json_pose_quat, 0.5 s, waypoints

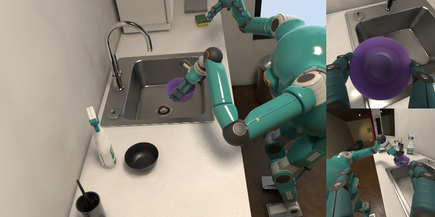R 344 -194 285, 17 97 -15, 98 -19 -11, 126, tips 0 -75 146, 12 74 147, -12 74 147. L 556 93 121, 59 -22 -78, -38 -93 -2, 121, tips 0 72 146, 12 -68 146, -12 -65 147. Camera 461 1173 1008, 12 -73 -67, -99 -6 -12
{"right": {"position": [0.344, -0.194, 0.285], "rotation": [0.446, -0.607, -0.456, -0.473], "gripper": 0.126, "thumb": [0.000, -0.075, 0.146], "index": [0.012, 0.074, 0.147], "middle": [-0.012, 0.074, 0.147]}, "left": {"position": [0.556, 0.093, 0.121], "rotation": [0.055, 0.925, -0.184, 0.327], "gripper": 0.121, "thumb": [0.000, 0.072, 0.146], "index": [0.012, -0.068, 0.146], "middle": [-0.012, -0.065, 0.147]}}

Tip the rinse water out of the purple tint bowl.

{"left": {"position": [0.557, 0.091, 0.122], "rotation": [0.059, 0.923, -0.187, 0.331], "gripper": 0.106, "thumb": [0.000, 0.053, 0.152], "index": [0.012, -0.051, 0.149], "middle": [-0.012, -0.053, 0.148]}}
